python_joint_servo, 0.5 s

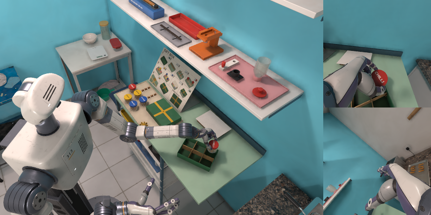R joints 9 16 -14 141 12 -49 98, 501 -82 428, 50 86 3, 86 -50 8, 96, tips 15 -12 123, 21 106 124, 4 106 125, -13 107 122, -28 104 102. L joints 24 14 1 85 -11 -62 83, 695 374 131, 60 -22 -77, -34 -94 0, 35, tips 15 -12 124, 15 -79 125, 6 -45 63, -10 -43 56, -22 -42 51. Torso joints 889. Camera 562 -422 1248, -14 66 -74, 98 22 1
right.servo_j([0.151, 0.283, -0.248, 2.462, 0.205, -0.856, 1.715])
right.gripper.move(0.096)
right.move_thumb(0.015, -0.012, 0.123)
right.move_index(0.021, 0.106, 0.124)
right.move_middle(0.004, 0.106, 0.125)
right.move_ring(-0.013, 0.107, 0.122)
right.move_little(-0.028, 0.104, 0.102)
left.servo_j([0.417, 0.239, 0.017, 1.479, -0.200, -1.086, 1.457])
left.gripper.move(0.035)
left.move_thumb(0.015, -0.012, 0.124)
left.move_index(0.015, -0.079, 0.125)
left.move_middle(0.006, -0.045, 0.063)
left.move_ring(-0.010, -0.043, 0.056)
left.move_little(-0.022, -0.042, 0.051)
torso.move(0.889)

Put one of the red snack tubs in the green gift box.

right.servo_j([0.152, 0.282, -0.249, 2.463, 0.204, -0.857, 1.715])
left.servo_j([0.399, 0.236, 0.019, 1.453, -0.205, -1.033, 1.478])
left.gripper.move(0.019)
left.move_thumb(0.017, -0.027, 0.123)
left.move_index(0.016, -0.066, 0.124)
left.move_ring(-0.011, -0.043, 0.055)
